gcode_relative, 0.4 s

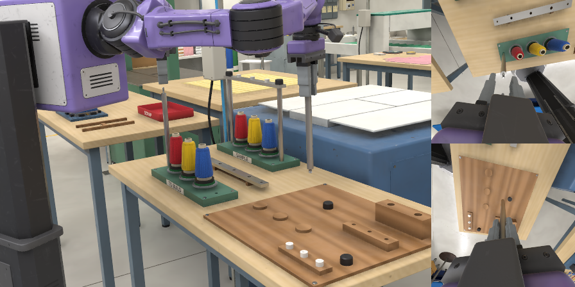R 423 -467 308, 1 -1 -100, 100 -6 1, 15. L 526 84 301, -1 0 -100, -73 -68 0, 33. Base. Camera -784 -1088 534, 77 58 -25, 59 -81 -6

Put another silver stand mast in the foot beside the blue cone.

T1 G91 G1 X-8.0 Y82.6 Z-1.1 A0.1 B0.4 C16.4 S0.4
